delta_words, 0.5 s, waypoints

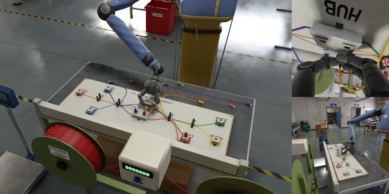R 2 1116 1229, -29 60 -74, 95 15 -26, 0, tips 0 -13 161, 15 -2 156, -15 16 162. Base. Camera 1184, 0 64 76, 100 0 0

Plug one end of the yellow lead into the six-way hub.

R right 2 down 1 away 1 tipaway 1 cw 1 tipleft 1t500519487i500493495m500475484 B500500499
